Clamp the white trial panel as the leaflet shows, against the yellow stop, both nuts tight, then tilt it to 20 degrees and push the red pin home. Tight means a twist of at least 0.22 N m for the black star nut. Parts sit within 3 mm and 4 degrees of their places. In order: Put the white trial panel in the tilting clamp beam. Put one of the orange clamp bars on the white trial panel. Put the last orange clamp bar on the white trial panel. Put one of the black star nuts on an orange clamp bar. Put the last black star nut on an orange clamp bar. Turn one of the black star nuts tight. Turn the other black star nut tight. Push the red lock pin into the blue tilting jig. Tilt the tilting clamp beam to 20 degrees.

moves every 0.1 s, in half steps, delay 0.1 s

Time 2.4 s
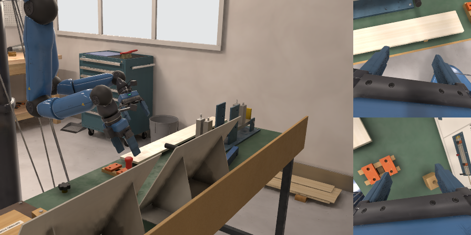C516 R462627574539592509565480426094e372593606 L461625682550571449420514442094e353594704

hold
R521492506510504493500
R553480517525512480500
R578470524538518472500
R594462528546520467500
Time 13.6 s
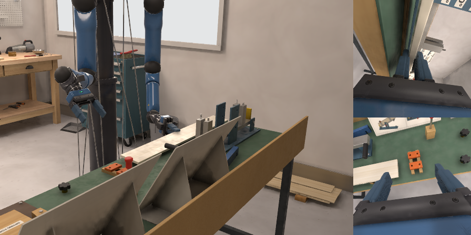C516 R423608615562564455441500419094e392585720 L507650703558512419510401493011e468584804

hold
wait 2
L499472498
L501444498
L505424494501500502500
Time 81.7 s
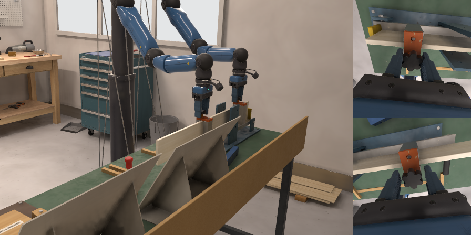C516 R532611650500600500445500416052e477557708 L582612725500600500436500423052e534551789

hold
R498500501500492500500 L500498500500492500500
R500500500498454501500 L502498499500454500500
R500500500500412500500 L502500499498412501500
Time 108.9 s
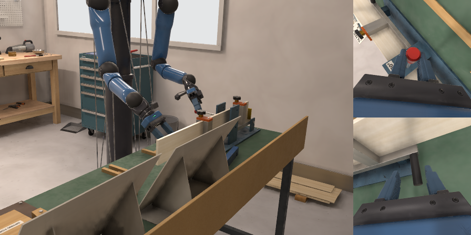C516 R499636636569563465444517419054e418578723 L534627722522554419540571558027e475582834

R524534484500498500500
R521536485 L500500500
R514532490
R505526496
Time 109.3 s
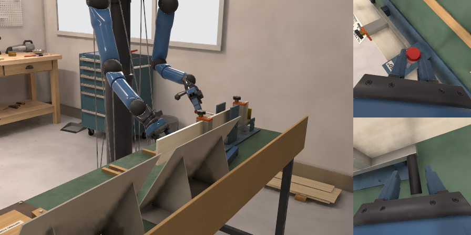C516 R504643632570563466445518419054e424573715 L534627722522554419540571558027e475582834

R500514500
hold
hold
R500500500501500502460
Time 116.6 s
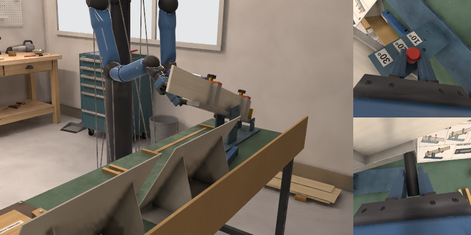C516 R508596638557564448444482419027e423578727 L558627705523554419540571558027e492585812

hold
hold
R501500502
hold
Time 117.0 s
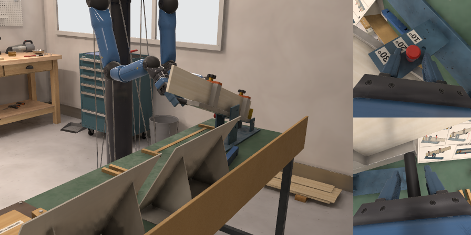C516 R509597638557564448444483419052e424578727 L558626706523554419540571559052e492585812

R490488509 L495492512
R475472522 L488480531
R465450529 L481466548
R466426531 L471454557
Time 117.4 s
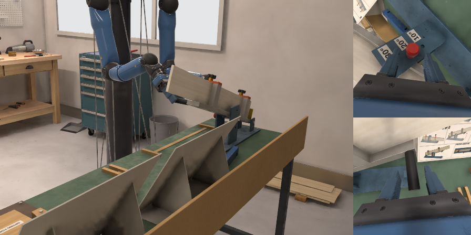C516 R504591642557564448444483419052e421580730 L556622712523554419539571559052e487585817

R471414528 L464448559
R477410521 L460448554
R484420515 L463456545
R490438509 L472468531
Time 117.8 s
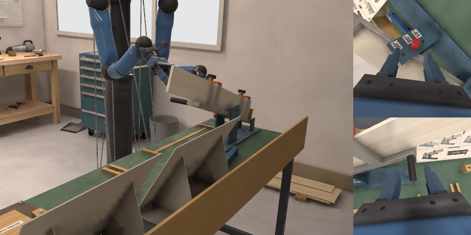C516 R498572647557563448444483419052e422579728 L547611724523554419540571559052e477583827

R495462504 L482480518
R498484501
L499498502
hold
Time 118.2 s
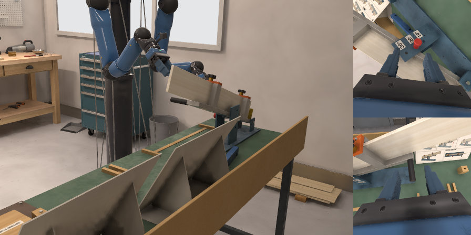C516 R498567648557564448444483419052e423578727 L545609726523554419540571559052e474583829

hold
L500500500
hold
R498498501 L501500498
L501500496
hold
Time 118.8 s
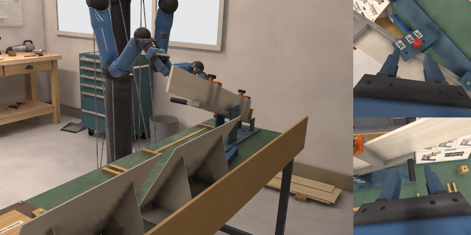C516 R498567648557564448444483419052e423578727 L545609726523554419540571559052e475583829

hold
hold
hold
hold
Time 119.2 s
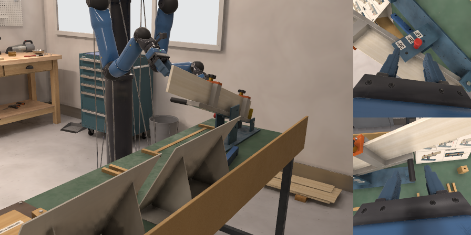C516 R498567648557564448444483419052e423578727 L545609726523554419540571559052e475583829

hold
hold
hold
hold
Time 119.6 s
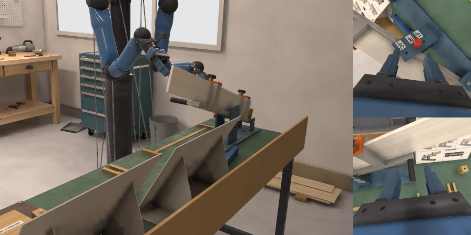C516 R498567648557564448444483419052e423578727 L545609726523554419540571559052e475583829

done
